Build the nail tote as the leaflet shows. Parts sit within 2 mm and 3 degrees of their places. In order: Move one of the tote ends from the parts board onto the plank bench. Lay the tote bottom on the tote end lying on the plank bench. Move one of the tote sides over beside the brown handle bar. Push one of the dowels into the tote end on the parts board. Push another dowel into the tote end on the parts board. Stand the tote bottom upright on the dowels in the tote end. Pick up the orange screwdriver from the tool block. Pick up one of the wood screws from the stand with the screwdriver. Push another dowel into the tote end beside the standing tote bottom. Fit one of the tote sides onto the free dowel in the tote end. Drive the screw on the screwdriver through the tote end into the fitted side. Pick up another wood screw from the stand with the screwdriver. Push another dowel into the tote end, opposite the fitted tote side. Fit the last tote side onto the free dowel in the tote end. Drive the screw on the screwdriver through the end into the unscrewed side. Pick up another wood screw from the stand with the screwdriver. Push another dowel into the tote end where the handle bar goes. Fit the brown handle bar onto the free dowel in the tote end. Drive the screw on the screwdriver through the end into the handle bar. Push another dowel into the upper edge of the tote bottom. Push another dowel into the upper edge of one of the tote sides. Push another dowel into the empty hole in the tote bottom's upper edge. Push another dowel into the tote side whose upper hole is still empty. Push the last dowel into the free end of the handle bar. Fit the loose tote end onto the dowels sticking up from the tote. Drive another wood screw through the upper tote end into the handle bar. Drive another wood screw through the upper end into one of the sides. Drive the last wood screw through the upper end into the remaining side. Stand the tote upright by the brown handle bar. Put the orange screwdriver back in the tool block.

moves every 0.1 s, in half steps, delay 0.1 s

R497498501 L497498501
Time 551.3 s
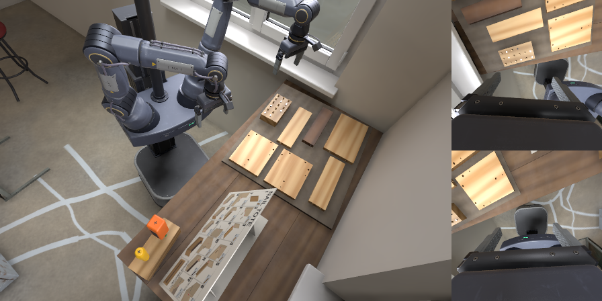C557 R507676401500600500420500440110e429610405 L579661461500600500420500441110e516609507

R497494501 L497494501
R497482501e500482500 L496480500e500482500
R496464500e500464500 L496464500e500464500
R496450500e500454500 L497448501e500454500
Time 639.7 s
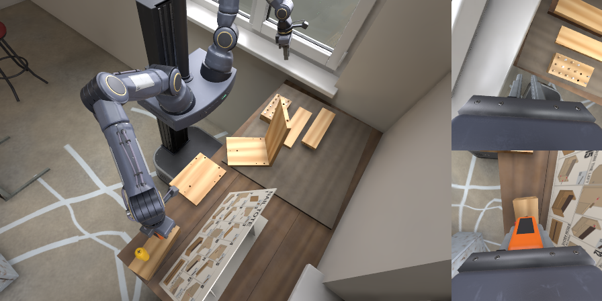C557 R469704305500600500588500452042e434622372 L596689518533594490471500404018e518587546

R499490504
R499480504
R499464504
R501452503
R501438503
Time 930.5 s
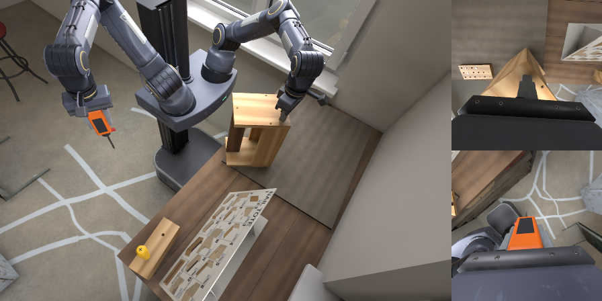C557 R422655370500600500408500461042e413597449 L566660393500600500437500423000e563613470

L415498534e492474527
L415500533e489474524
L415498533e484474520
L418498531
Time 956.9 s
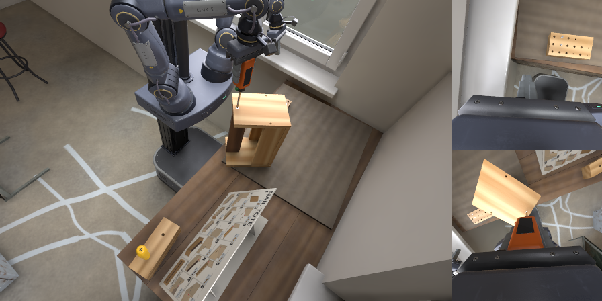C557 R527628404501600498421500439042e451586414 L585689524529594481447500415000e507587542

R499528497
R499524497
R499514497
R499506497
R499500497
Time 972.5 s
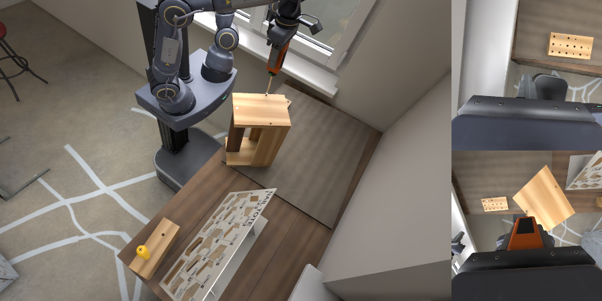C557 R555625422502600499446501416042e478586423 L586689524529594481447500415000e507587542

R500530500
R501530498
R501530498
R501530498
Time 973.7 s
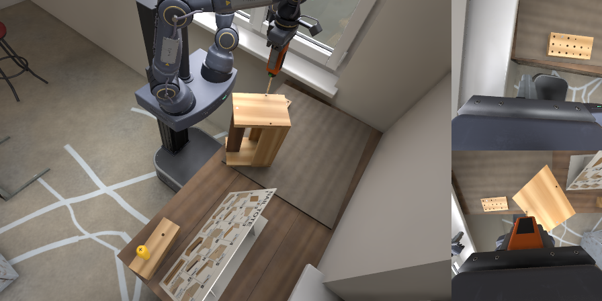C557 R555626422502600499446501416042e478586423 L585689524529594481447500415000e507587542

hold
hold
R501530498
R501530498
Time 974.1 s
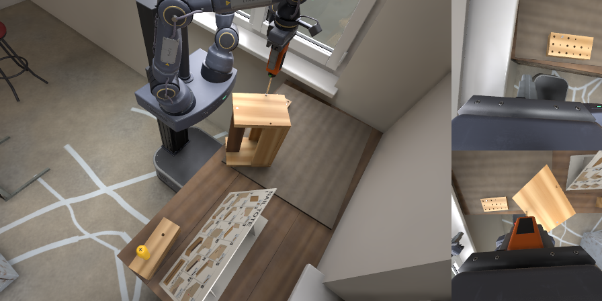C557 R555626422503600499446500416042e477586423 L585689524529594481447500415000e507587542

R501532498
hold
hold
hold
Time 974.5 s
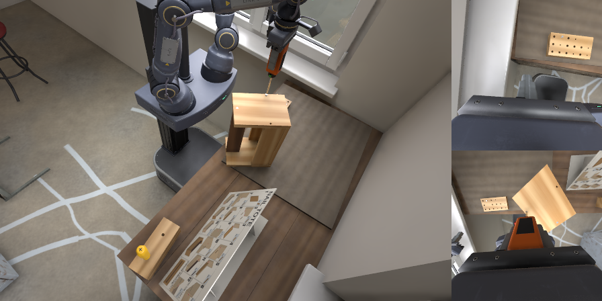C557 R555627422502600499446501416042e477586423 L585689524529594481447500415000e507587542

R500530500
R500532500
hold
hold
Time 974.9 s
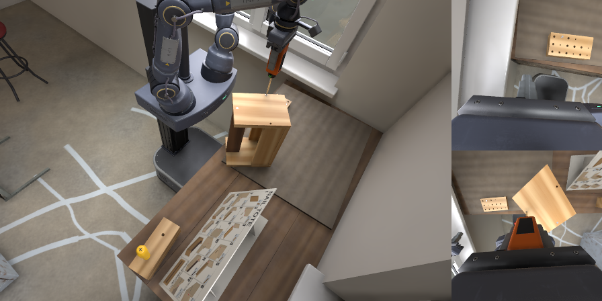C557 R555627422503600499446500416042e477586423 L585689524529594481447500415000e507587542

hold
R501530498
R501530498
R501532498
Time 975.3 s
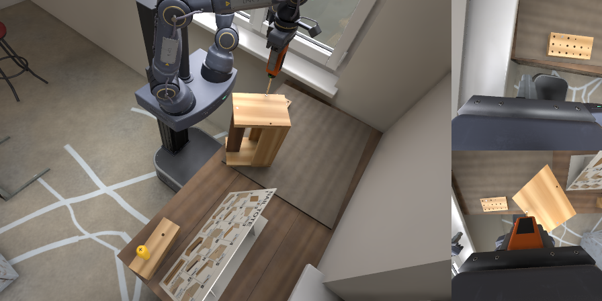C557 R555627422502600499446500416042e477586423 L585689524529594481447500415000e507587542

hold
hold
hold
hold
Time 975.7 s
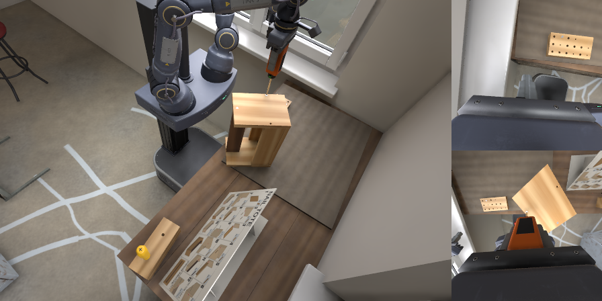C557 R555628422502600499447501415042e477586422 L585689524529594481447500415000e507587542

R500530500
R500532500
hold
hold
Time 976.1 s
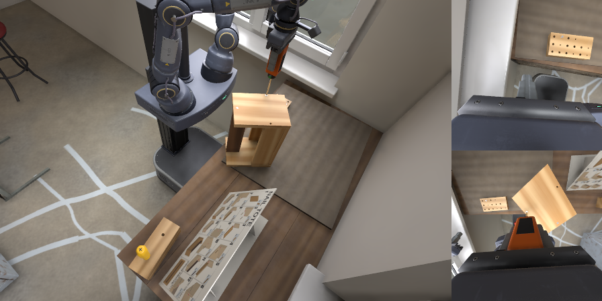C557 R555628422502600499447500415042e477586422 L585689524529594481447500415000e507587542

hold
R501530498
R501532498
hold
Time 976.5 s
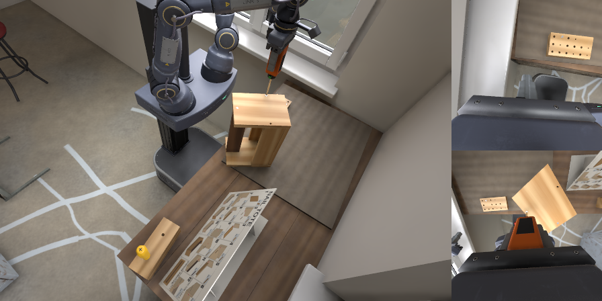C557 R555628422502600499447500415042e477586422 L585689524529594481447500415000e507587542

hold
hold
hold
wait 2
R500532500
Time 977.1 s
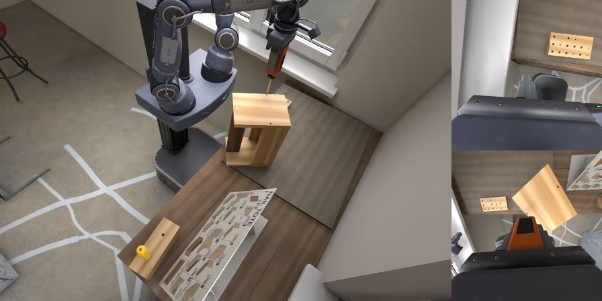C557 R555628422502600499447500415042e477586422 L585689524529594481447500415000e507587542

hold
hold
R501532498
hold
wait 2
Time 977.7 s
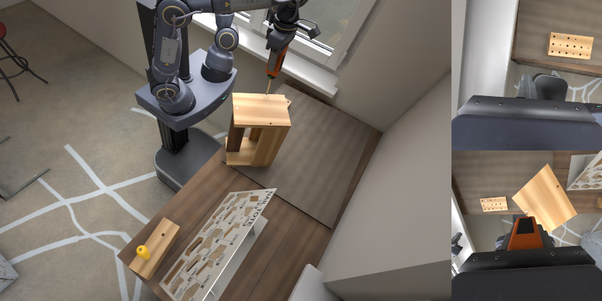C557 R555628422502600499446500416042e477586422 L585689524529594481447500415000e507587542

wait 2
R501520498
R499510497
R499504497
R496498499
R493482502500502496500
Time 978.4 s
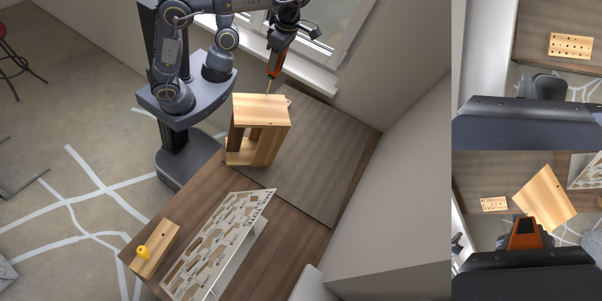C557 R555628422502600500446501416042e478587422 L586690524529594481447499415000e506588542

R490466509499502491500
R507458528499500485500
R529468549503500482500
R554494567504500484500
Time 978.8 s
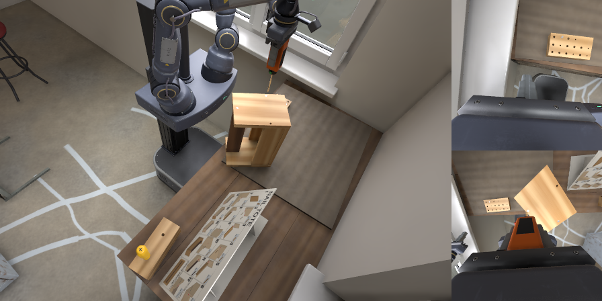C557 R555623424507600500445504417042e476586423 L586689524529594482447500415000e506587542

R568520574503502491500
R569552573500502500500
R562572563500502506500
R555586559500504511500
